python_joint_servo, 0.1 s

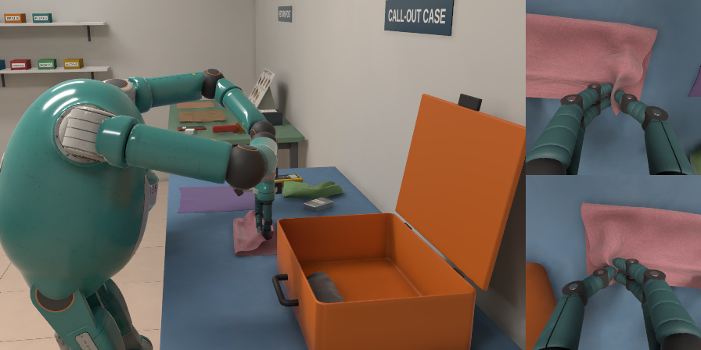R joints 85 33 -73 95 -103 88 165, 439 -15 850, 1 -1 -100, -8 100 -1, 0, tips 0 -5 146, 12 7 148, -12 8 148. L joints 97 56 -95 103 -90 67 155, 459 153 848, 1 -1 -100, 5 100 0, 0, tips 0 9 147, 12 -8 148, -12 -9 148. Torso joints 465. Base. Camera 238 -1470 1419, 13 95 -27, 99 -14 -1
right.servo_j([1.490, 0.571, -1.266, 1.665, -1.795, 1.535, 2.882])
right.gripper.move(0.000)
right.move_thumb(0.000, -0.005, 0.146)
right.move_index(0.012, 0.007, 0.148)
right.move_middle(-0.012, 0.008, 0.148)
left.servo_j([1.695, 0.971, -1.662, 1.806, -1.569, 1.164, 2.704])
left.gripper.move(0.000)
left.move_thumb(0.000, 0.009, 0.147)
left.move_index(0.012, -0.008, 0.148)
left.move_middle(-0.012, -0.009, 0.148)
torso.move(0.465)
base.move(0.000, 0.000, 0.000)

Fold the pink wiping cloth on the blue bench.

right.servo_j([1.500, 0.591, -1.253, 1.721, -1.769, 1.557, 2.876])
right.move_thumb(0.000, 0.019, 0.132)
right.move_index(0.012, -0.014, 0.138)
right.move_middle(-0.012, -0.012, 0.138)
left.servo_j([1.717, 0.996, -1.657, 1.867, -1.566, 1.187, 2.706])
left.move_thumb(0.000, -0.016, 0.133)
left.move_index(0.012, 0.013, 0.137)
left.move_middle(-0.012, 0.013, 0.138)
